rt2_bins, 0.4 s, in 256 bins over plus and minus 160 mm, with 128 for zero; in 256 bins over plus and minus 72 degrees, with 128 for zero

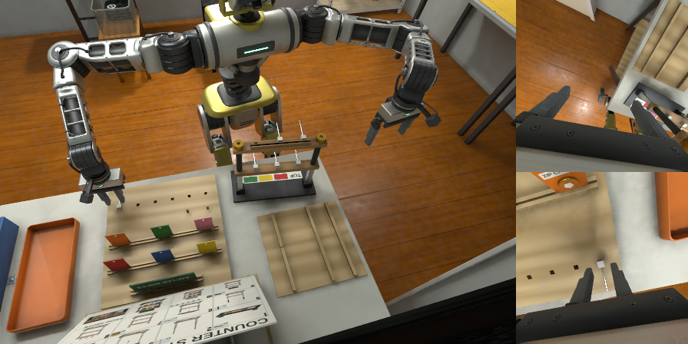R 238 -529 63, 8 -2 -100, -18 -98 0, 32. L 444 278 253, 0 0 -100, 0 -100 0, 110. Base. Camera 824 -310 898, -51 24 -83, 39 92 3

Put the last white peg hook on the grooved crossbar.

0 129 129 114 128 128 128 181 128 128 128 128 128 128 0 128 128 128
